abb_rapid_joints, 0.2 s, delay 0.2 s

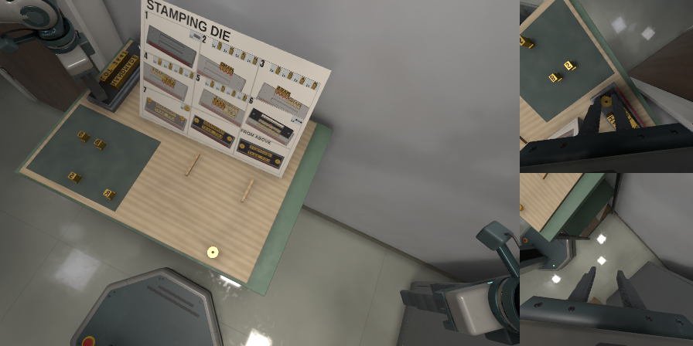R joints 99 74 -90 109 95 -97 -2, 511 -475 206, 0 1 -100, 61 -79 0, 50. L joints 98 53 -113 97 93 -72 -162, 614 368 61, 0 0 -100, 42 91 0, 24. Torso joints 730. Base. Camera 381 -155 717, 35 7 -94, 46 -88 10
T_ROB_R: MoveAbsJ [99.3,74.3,-90.0,109.4,95.5,-97.0,-2.4], vmax, fine, tool0;
T_ROB_R: g_MoveTo 50.0;
T_ROB_L: MoveAbsJ [97.8,52.8,-113.2,97.0,92.6,-72.4,-162.1], vmax, fine, tool0;
T_ROB_L: g_MoveTo 24.3;
Set_torso [730.0];
Set_base [0.0,0.0,0.0];

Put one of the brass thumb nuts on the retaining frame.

T_ROB_R: MoveAbsJ [99.3,74.3,-90.0,109.5,95.5,-97.0,-2.4], vmax, fine, tool0;
T_ROB_L: MoveAbsJ [97.8,52.5,-113.4,96.6,92.8,-72.2,-114.0], vmax, fine, tool0;
T_ROB_L: g_MoveTo 39.3;
